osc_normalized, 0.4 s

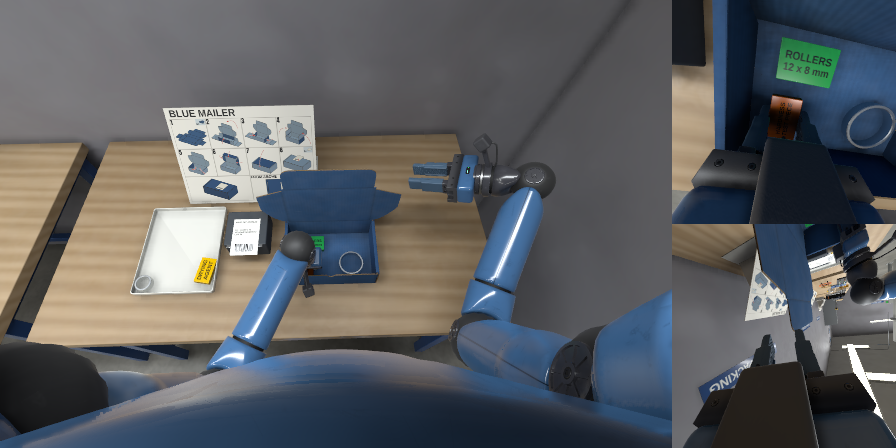R 524 -198 309, 35 87 -34, -93 37 0, 32. L 430 72 28, 20 0 -98, 0 -100 0, 39. Base. Head -2 61. Camera 95 -1 876, 48 -2 -88, -3 -100 0

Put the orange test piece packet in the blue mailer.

[0.000, 0.000, 0.000, 0.000, 0.000, 0.000, 0.33, 0.002, -0.001, -0.044, 0.002, 0.004, 0.000, -0.15, 0.000, 0.000, 0.000, 0.000, 0.000]
